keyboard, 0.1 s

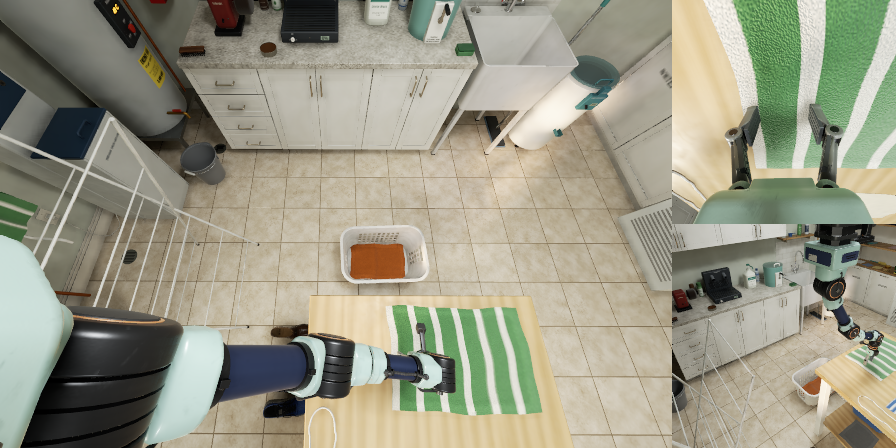R 251 894 -129, 0 100 0, 100 0 -1, 63. Base. Camera 925, 0 93 36, 100 0 0

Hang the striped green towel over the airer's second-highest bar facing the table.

> f3
